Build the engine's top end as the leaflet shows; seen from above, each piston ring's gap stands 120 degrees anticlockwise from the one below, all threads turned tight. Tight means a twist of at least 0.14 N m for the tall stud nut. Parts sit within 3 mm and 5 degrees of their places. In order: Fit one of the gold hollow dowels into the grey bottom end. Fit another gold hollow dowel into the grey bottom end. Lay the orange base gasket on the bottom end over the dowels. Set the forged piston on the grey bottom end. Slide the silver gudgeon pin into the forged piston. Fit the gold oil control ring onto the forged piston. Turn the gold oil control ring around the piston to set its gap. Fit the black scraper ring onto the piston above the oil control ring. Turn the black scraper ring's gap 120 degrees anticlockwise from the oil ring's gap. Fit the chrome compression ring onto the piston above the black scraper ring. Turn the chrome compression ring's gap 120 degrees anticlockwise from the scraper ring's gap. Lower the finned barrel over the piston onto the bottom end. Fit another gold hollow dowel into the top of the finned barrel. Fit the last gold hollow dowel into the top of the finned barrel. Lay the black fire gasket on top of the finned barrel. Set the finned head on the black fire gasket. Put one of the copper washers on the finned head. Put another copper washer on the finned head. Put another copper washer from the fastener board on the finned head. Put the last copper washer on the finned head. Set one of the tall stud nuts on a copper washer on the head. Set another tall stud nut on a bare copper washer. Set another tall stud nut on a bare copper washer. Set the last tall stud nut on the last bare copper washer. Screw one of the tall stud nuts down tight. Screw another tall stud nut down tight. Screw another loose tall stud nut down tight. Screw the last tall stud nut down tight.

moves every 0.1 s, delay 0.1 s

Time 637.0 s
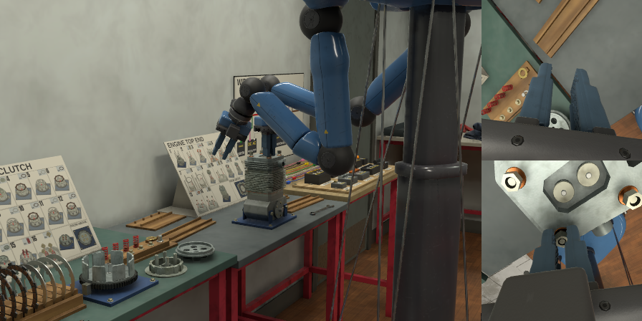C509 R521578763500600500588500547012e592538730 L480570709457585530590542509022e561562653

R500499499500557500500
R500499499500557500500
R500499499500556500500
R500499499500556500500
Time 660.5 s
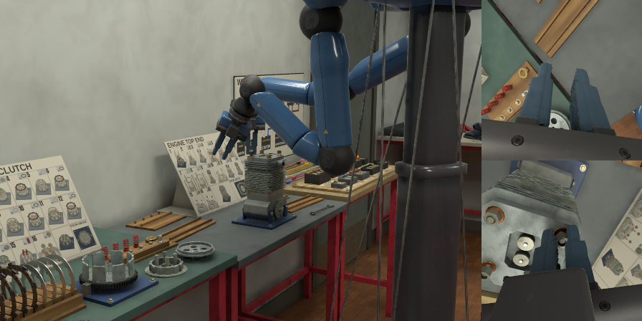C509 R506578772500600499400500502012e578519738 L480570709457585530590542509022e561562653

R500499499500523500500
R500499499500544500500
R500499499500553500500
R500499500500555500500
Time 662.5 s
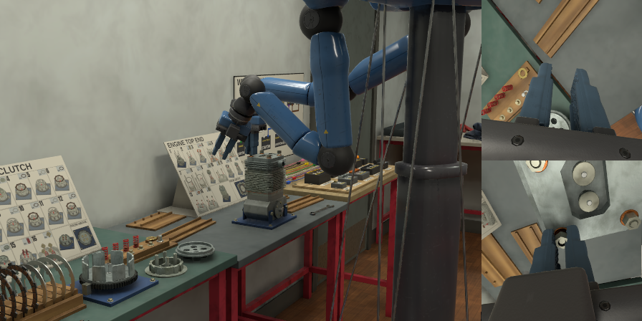C509 R506578772500600500574500432012e578519738 L480570709457585530590542509022e561562653

R500498499500555500500
R500498499500551500500
R500498499500532500500
hold
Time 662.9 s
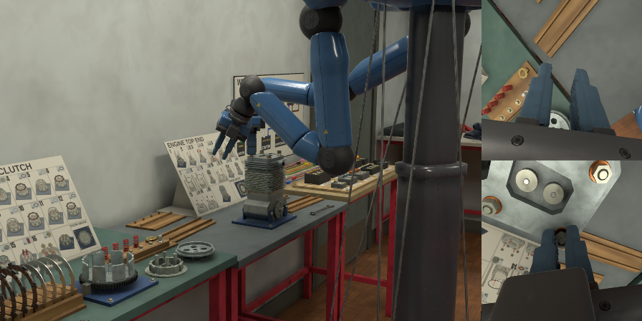C509 R506578772500600500506500400012e578519737 L480570709457585530590542509022e561562653

hold
hold
R500498499500500500510
R500498499500500500509
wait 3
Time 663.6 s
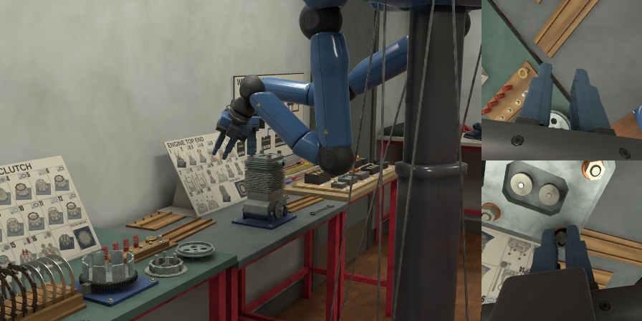C509 R506578772500600500502500400017e578519737 L480570709457585530590542509022e561562653

R501500500
R501501500500487500500
R501501501500464500500
R500501500500449500500
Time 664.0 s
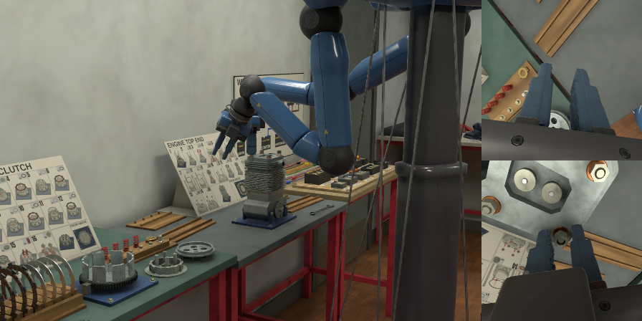C509 R506578772500600500510500400021e578519737 L480570709457585530590542509022e561562653

R500500500500444500500
R500500500500443500500
R501500500500443500500
R501499500500443500500
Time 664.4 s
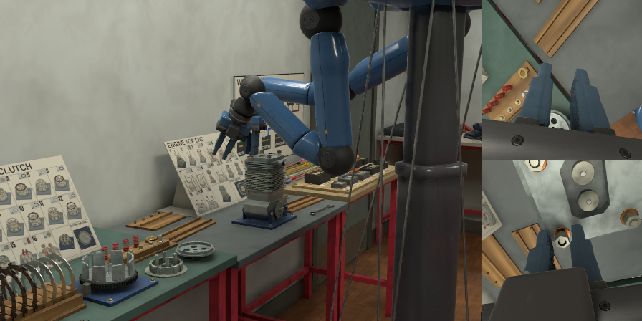C509 R506578772500600500586500449021e578519738 L480570709457585530590542509022e561562653

R500499500500444500500
R500500500500444500500
R500500500500443500500
R500500500500443500500
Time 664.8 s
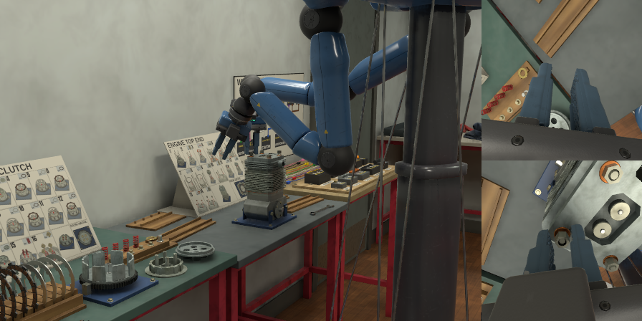C509 R506578772500600500594500533021e578519738 L480570709457585530590542509022e561562653

R500499500500443501500
R500500499500443501500
R501500500501444500500
R501499500501443500500
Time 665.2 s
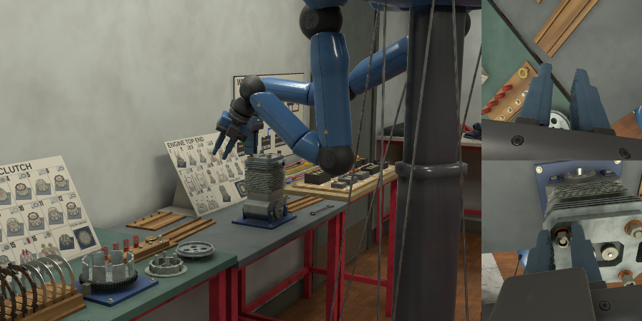C509 R506578772499600499545501589021e579519738 L480570709457585530590542509022e561562653

R500500500500443500500
R500500500500444500500
R500499500500443500500
R500500500501443500500
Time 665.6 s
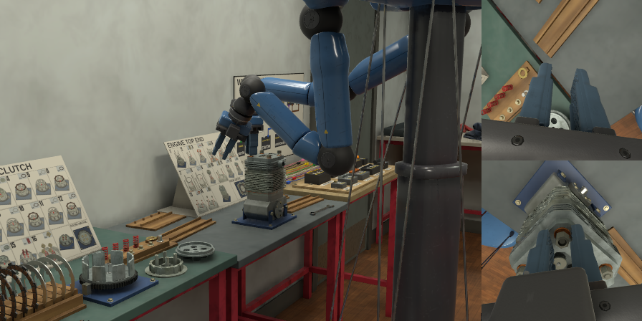C509 R506578772500600499451500587021e578519738 L480570709457585530590542509022e561562653

R500500500501444500500
R500500499500443500500
R500499499500443500500
R500499500500443501500
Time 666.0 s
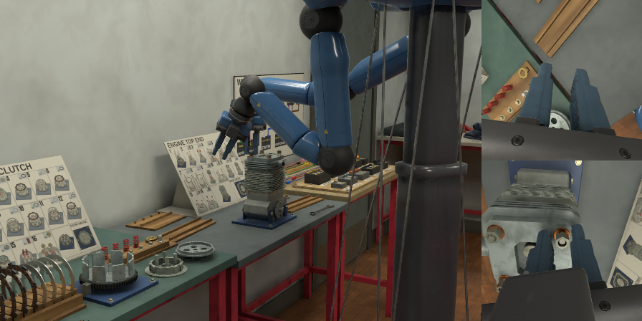C509 R506578772500600500404500529021e578519738 L480570709457585530590542509022e561562653

R500500500500443501500
R500500500500457500479
R500500500500480500500
R500499500
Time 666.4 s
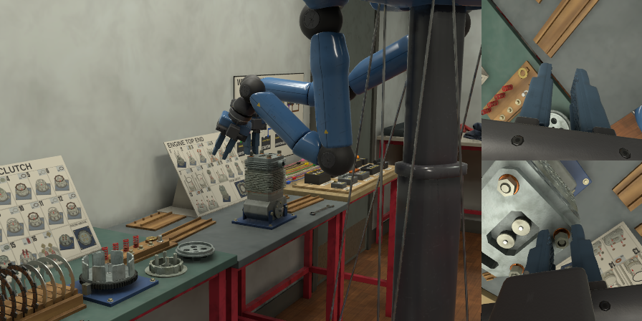C509 R506578772500600499413499450021e578519738 L480570709457585530590542509022e561562653

hold
hold
hold
R500500500500513500500
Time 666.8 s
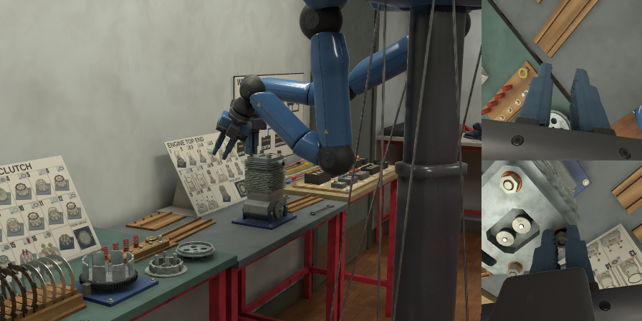C509 R506578772499600499414499449012e578519738 L480570709457585530590542509022e561562653

R500500500500536500500
R500500500500551500500
R500500500500556500500
R500500500500557499500
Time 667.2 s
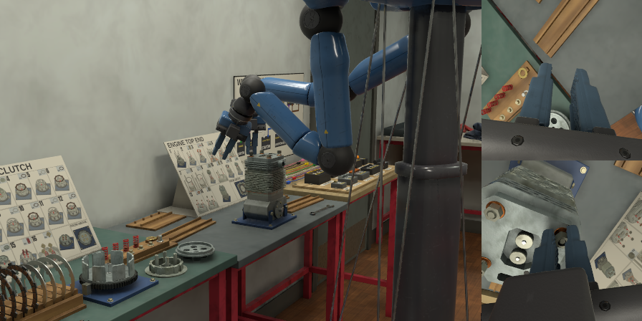C509 R506578772499600500400499493012e579519738 L480570709457585530590542509022e561562653

R500500500499557499500
R500500500500556500500
R500499500500556500500
R500499500500557500500
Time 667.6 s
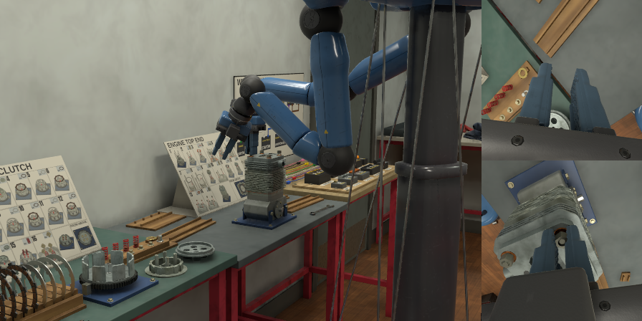C509 R506578772500600500439500579012e578519738 L480570709457585530590542509022e561562653

R500499499500557500500
R500499499499557500500
R500499499499557500500
R500499499500557500500
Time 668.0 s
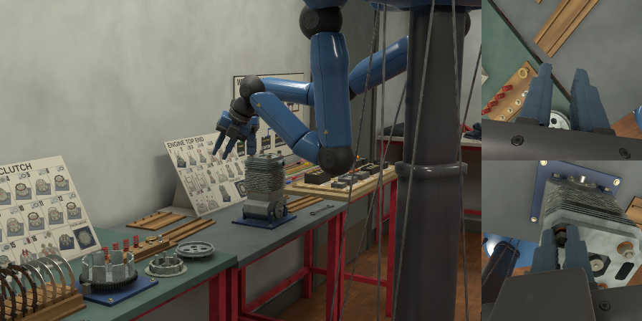C509 R506578772500600500522500598012e578519738 L480570709457585530590542509022e561562653

R500499499500557500500
R500499499499556500500
R500499499499556500500
R500499499500557500500
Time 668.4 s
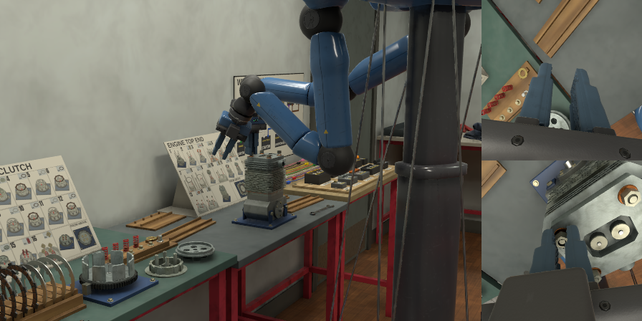C509 R506578772500600500589500547012e578519738 L480570709457585530590542509022e561562653

R500499499500557500500
R500499499499557500500
R500499499499557500500
R500499499500557500500
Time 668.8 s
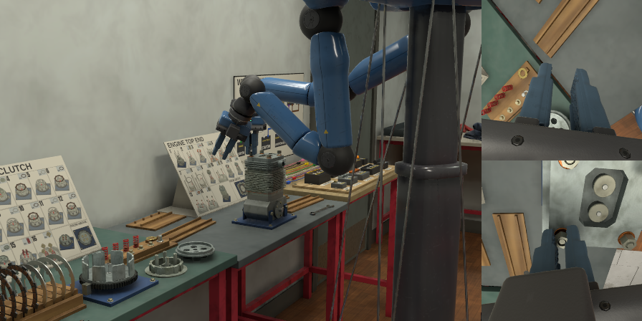C509 R506578772500600500592500462012e578519738 L480570709457585530590542509022e561562653

R500499499500556500500
R500499499500556500500
R500499499500557500500
R500499499500544500500
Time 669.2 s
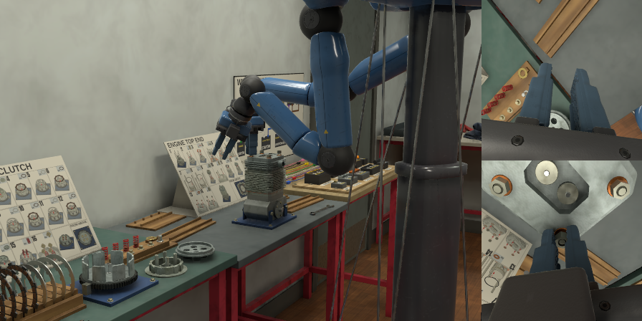C509 R506578772500600500530500405012e578519737 L480570709457585530590542509022e561562653

R500499499500521500500
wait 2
R500499499500500500510
R500499499500500500509
hold
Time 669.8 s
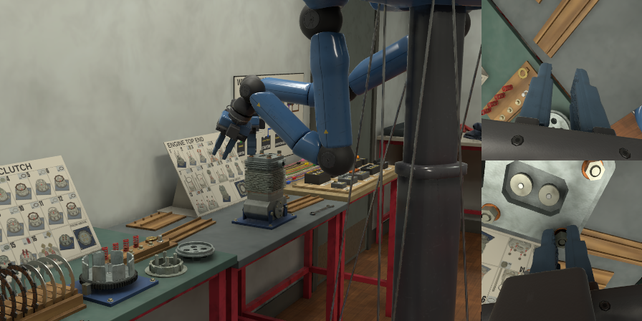C509 R506578772500600500501500400012e578519737 L480570709457585530590542509022e561562653

hold
R500499500
hold
R501500501500496500500
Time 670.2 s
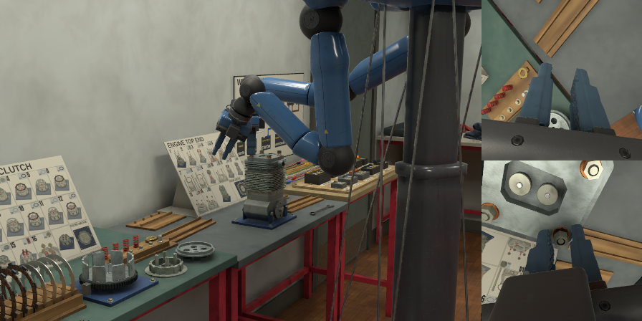C509 R506578772500600500501500400021e578519737 L480570709457585530590542509022e561562653

R501500500500476500500
R500501500500454500500
R500501500500445500500
R500499500500443500500
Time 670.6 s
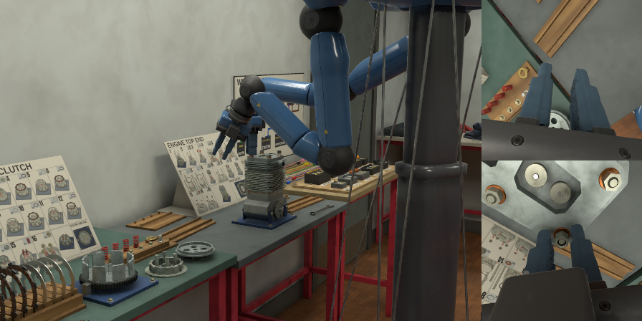C509 R506579772500600500537500407021e578519737 L480570709457585530590542509022e561562653

R500499500500443500500
R500500500500444500500
R500500500500444500500
R500500500500443500500
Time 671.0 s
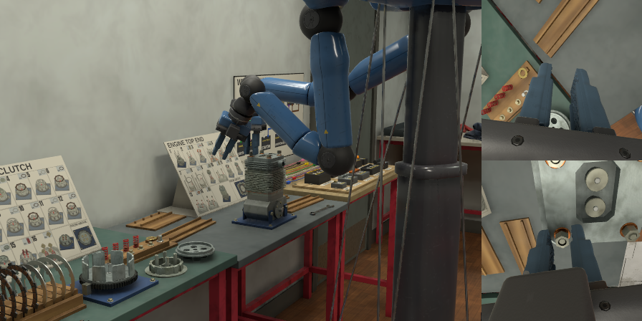C509 R506579772500600500595500468021e578519738 L480570709457585530590542509022e561562653

R501500500500443500500
R501499499500443500500
R500499499500443500500
R500500500500443501500
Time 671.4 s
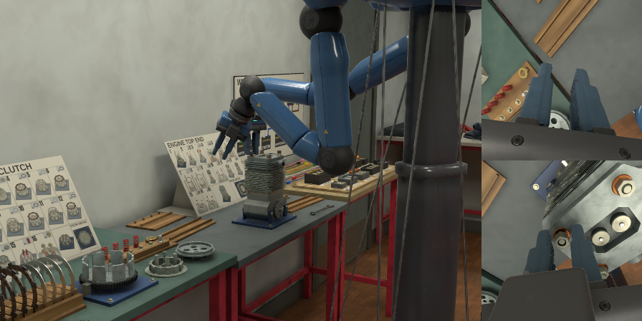C509 R506579772500600500590500543021e578519738 L480570709457585530590542509022e561562653

R500500500500443501500
R500500500501444500500
R500499500501444500500
R500499500500443500500
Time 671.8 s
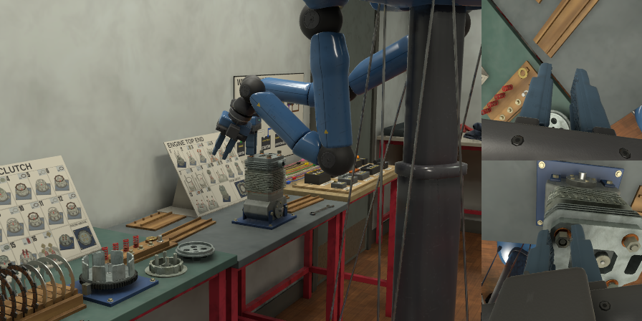C509 R506579772499600500515500599021e578519738 L480570709457585530590542509022e561562653

R500500500500443500500
R500500500500443500500
R501500500500443500500
R500499500501443501500
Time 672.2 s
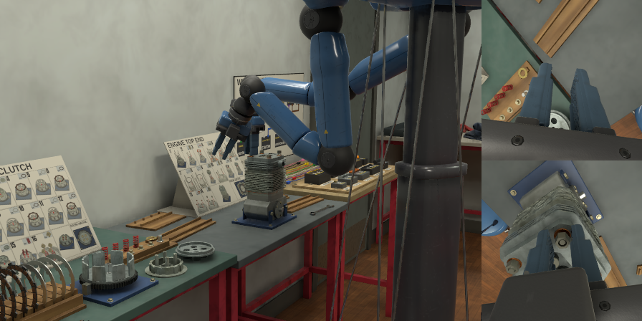C509 R506579772500600499433500575021e578519738 L480570709457585530590542509022e561562653

R500500500501443501500
R500500499500444500500
R500499500500444500500
R500499500500447500479
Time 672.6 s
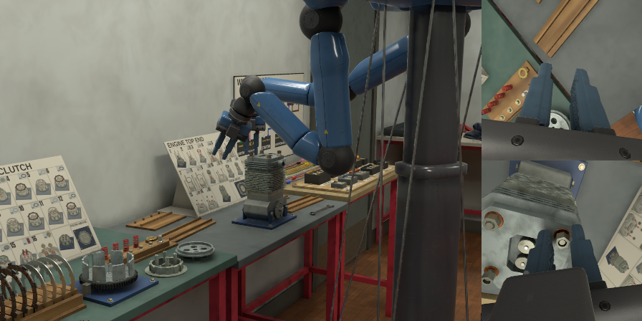C509 R506579772499600500400499508021e578519738 L480570709457585530590542509022e561562653

R501500500500467500500
hold
hold
R500500500500500500500
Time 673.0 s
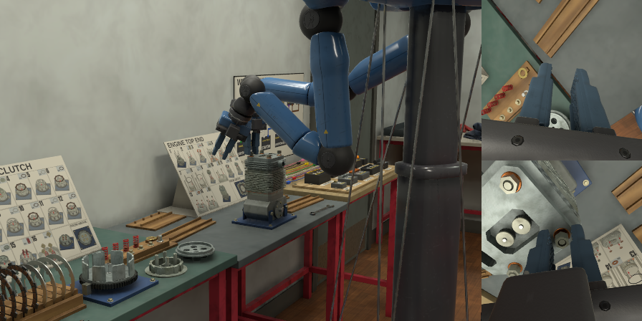C509 R506579772500600499414499449021e578519738 L480570709457585530590542509022e561562653

hold
R500500500500504500500
R500500500500524500500
R500500500500546500500
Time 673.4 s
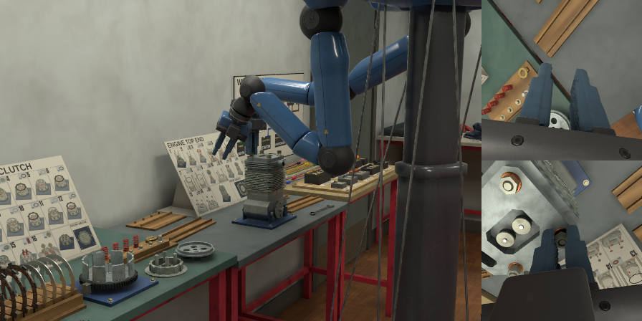C509 R506578772500600499413499451012e578519738 L480570709457585530590542509022e561562653

R500500500500555500500
R500500500500556500500
R500500500500557500500
R500500500500557499500
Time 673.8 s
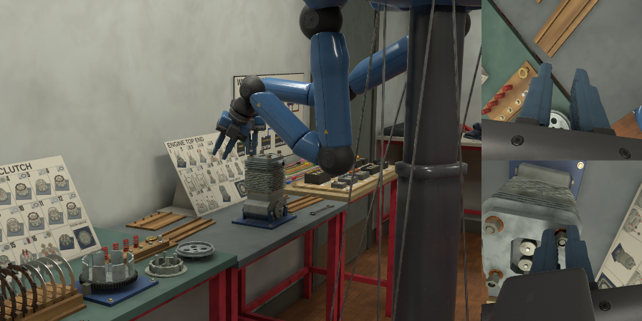C509 R506579772499600500403499526012e579519738 L480570709457585530590542509022e561562653

R500500500499557499500
R500499500500557500500
R501499500500556500500
R501499500499556500500
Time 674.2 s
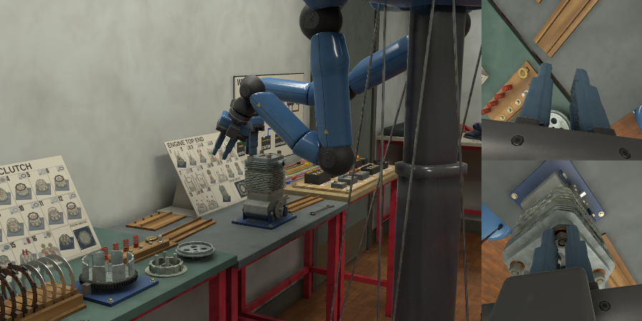C509 R506579772500600500458500591012e578519738 L480570709457585530590542509022e561562653

R501499499499557500500
R501499499500557500500
R501499499500557500500
R501499499499557500500
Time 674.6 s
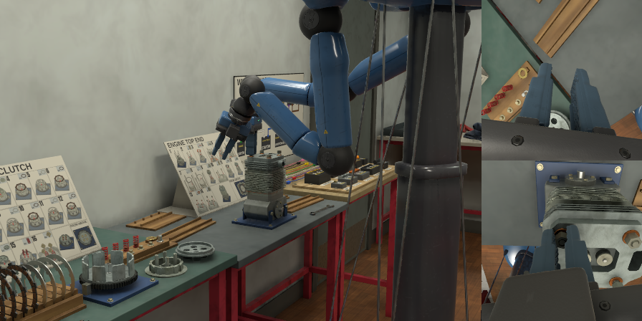C509 R506579772499600500542500591012e579519737 L480570709457585530590542509022e561562653

R500499499499557500500
R500499499499556500500
R500499499500556500500
R500499499499557500500
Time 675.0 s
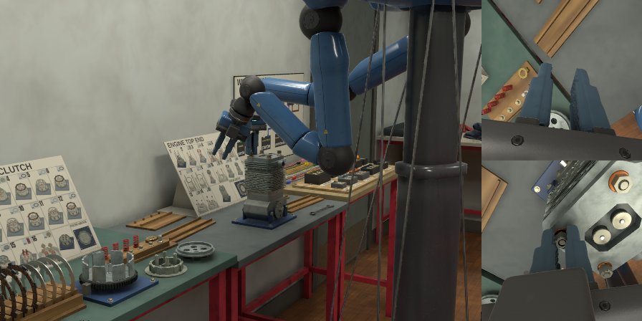C509 R506579772499600500597501526012e578519738 L480570709457585530590542509022e561562653

R500499499499557500500
R500499499500557500500
R500499499500556500500
R500499499499556500500
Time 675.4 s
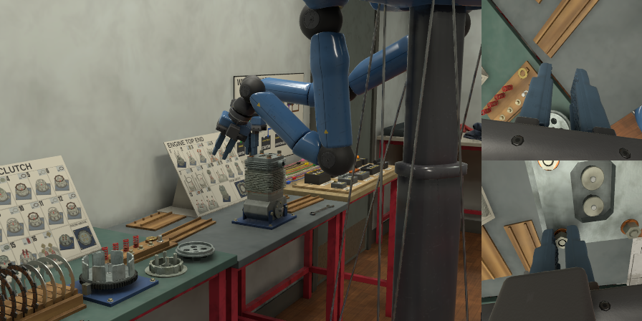C509 R506579772499600500582500442012e579519738 L480570709457585530590542509022e561562653

R500499499499557500500
R500499499500553500500
R500499499500533500500
hold
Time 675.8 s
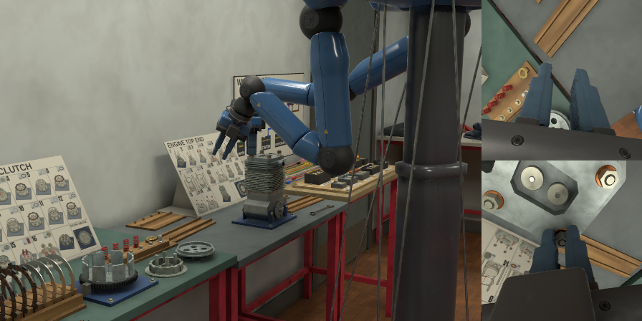C509 R506579772499600500511500401012e579519737 L480570709457585530590542509022e561562653

hold
hold
R500499499500500500510
R500499499500500500509
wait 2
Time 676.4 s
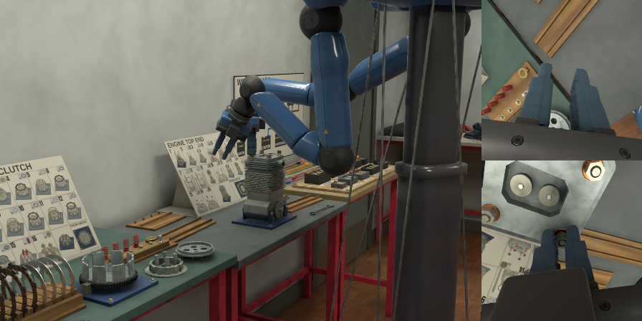C509 R506579772499600500501500400012e579519737 L480570709457585530590542509022e561562653

R500499500
hold
R500500501500487500500
R500501500500464500500
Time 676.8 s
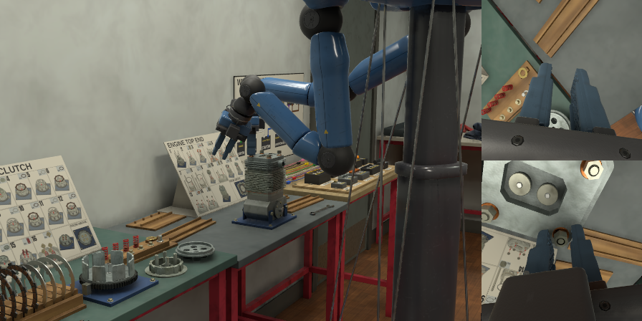C509 R506578772499600500502500400021e578519737 L480570709457585530590542509022e561562653

R501501500500448500500
R501500500500444500500
R500499500500444500500
R500499500500444500500
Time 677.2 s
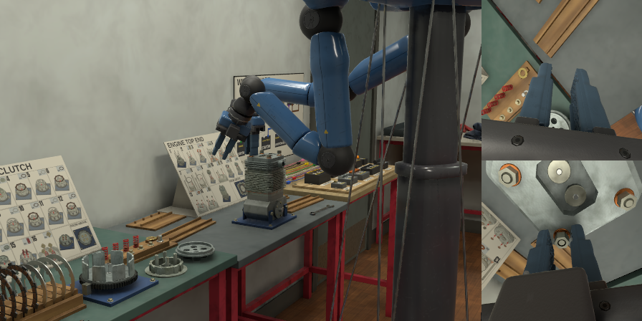C509 R506579772500600500565500424021e578519738 L480570709457585530590542509022e561562653

R500500500500443500500
R500500500500443500500
R500500500500443501500
R500500500500443501500
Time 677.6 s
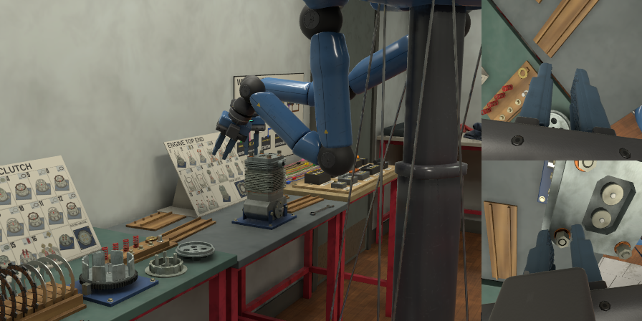C509 R506579772500600500600500501021e578519738 L480570709457585530590542509022e561562653

R501500500501443500500
R501499500501443500500
R500500499500444500500
R500500499500444500500
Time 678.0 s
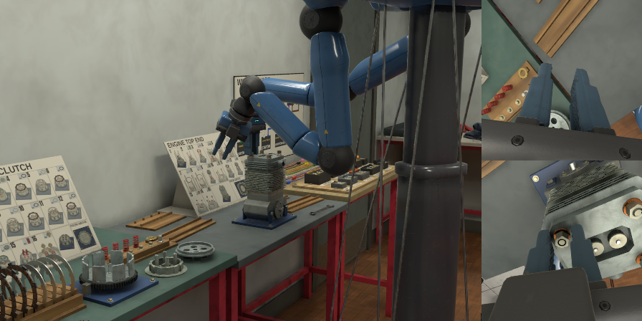C509 R506579772499600500563500577021e579519738 L480570709457585530590542509022e561562653

R500499500500443500500
R500499500500443500500
R500499500500443500500
R500500500501443500500
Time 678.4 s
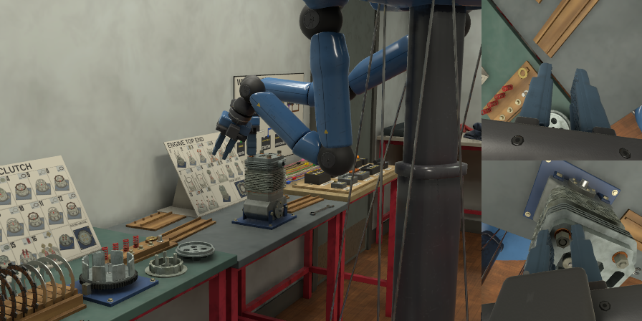C509 R506579772500600499482501598021e578519738 L480570709457585530590542509022e561562653

R500500500501444501500
R501500500500444500500
R501500500500443500500
R500499500500443500500
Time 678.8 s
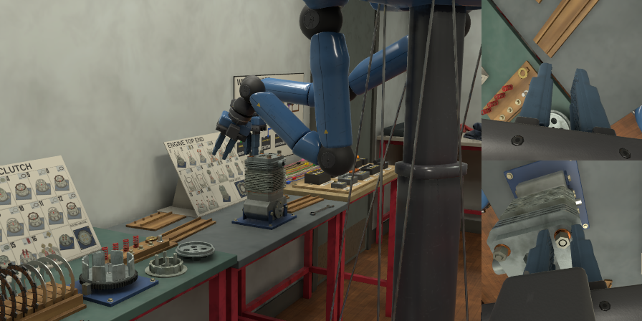C509 R506579772500600500413500549021e578519738 L480570709457585530590542509022e561562653

R500500500500443500500
R500500500500443501500
R500500500500457501479
R500499500500480500500
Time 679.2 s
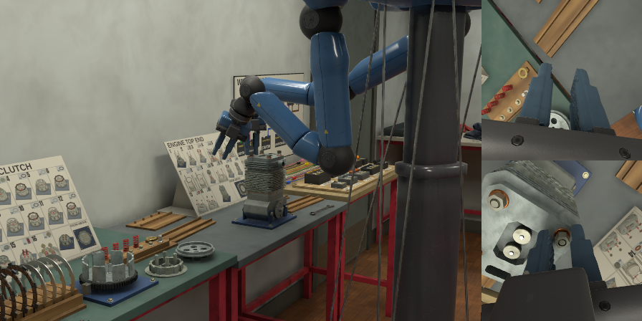C509 R506579772500600499406499465021e578519738 L480570709457585530590542509022e561562653

R500499500
hold
hold
hold
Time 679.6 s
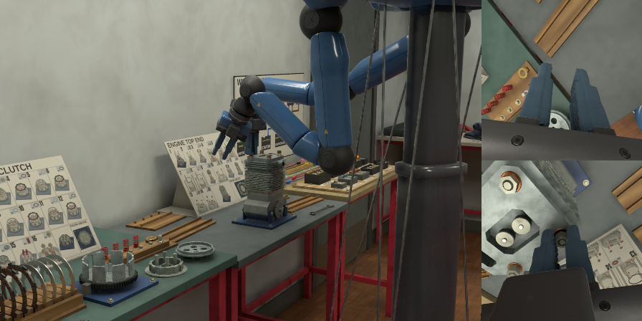C509 R506579772500600499414499449013e578519738 L480570709457585530590542509022e561562653

R500500500500513500500
R500500500500536500500
R500500500500551500500
R500500500500556500500
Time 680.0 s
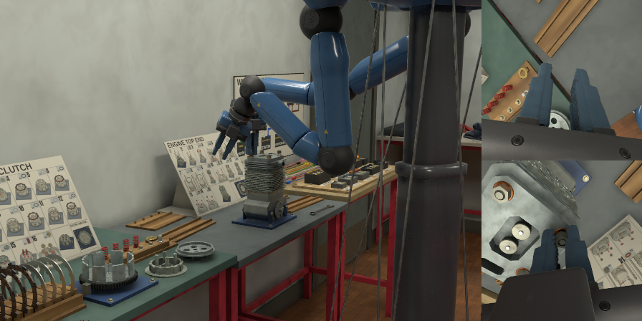C509 R506579772500600499404499473012e578519738 L480570709457585530590542509022e561562653

R500500499500557500500
R500500499500556500500
R500500499500556500500
R500500500499557500500
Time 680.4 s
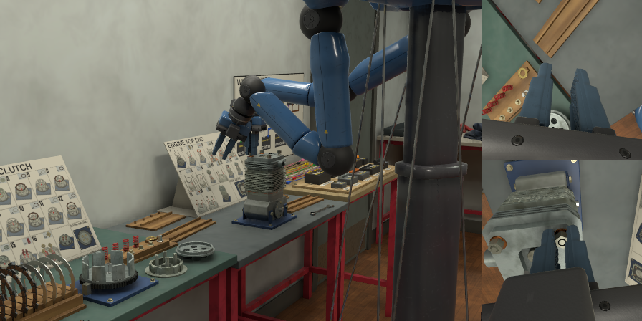C509 R506579772499600500417499555012e579519737 L480570709457585530590542509022e561562653

R500500500499557500500
R500500500499557499500
R500500499499557499500
R500500499500557500500
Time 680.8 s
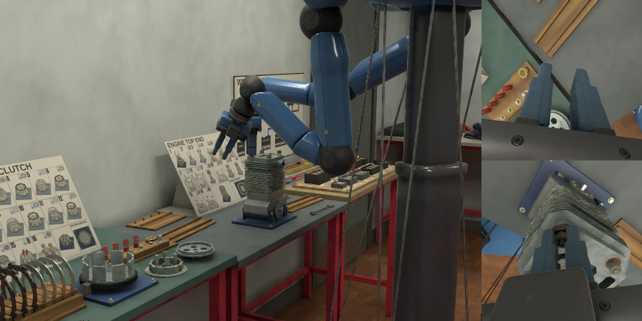C509 R506579772500600500489500599012e578519738 L480569709457585530590542509022e561562653

R500500499500557500500
R500499499500556500500
R500499499500556500500
R500499499499557500500
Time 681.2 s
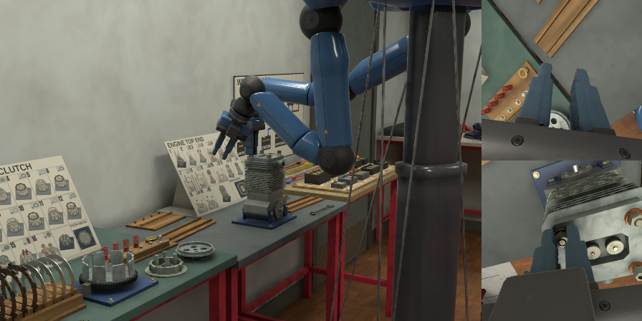C509 R506579772500600500569500572012e578519737 L480570709457585530590542509022e561562653

R500499499499557500500
R500499499500557500500
R500499499500557500500
R500499499500557500500
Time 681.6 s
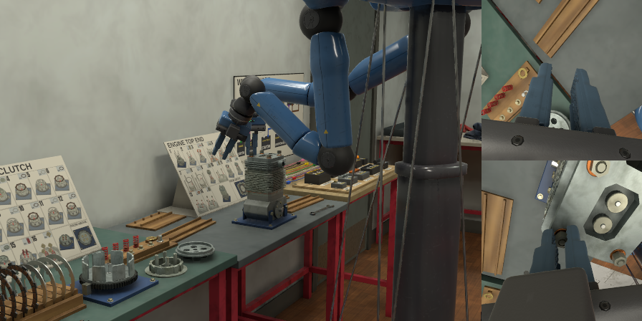C509 R506579772500600500600500493012e578519738 L480570709457585530590542509022e561562653

R500499499499557500500
R500499499499556500500
R500499499500556500500
R500499499500557500500
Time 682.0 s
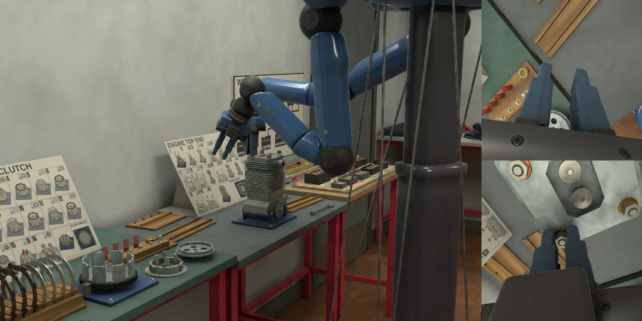C509 R506579772500600500559500419012e578519738 L480570709457585530590542509022e561562653

R500499499500544500500
R500499499500520500500
R500499499500505500500
hold
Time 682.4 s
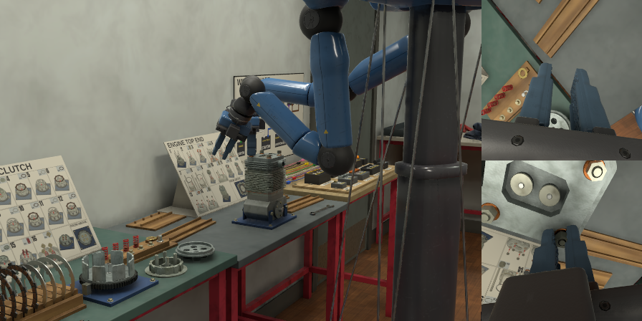C509 R506579772500600500503500400012e578519738 L480570709457585530590542509022e561562653

hold
R500499499500500500510
R500499499500500500509
hold
hold
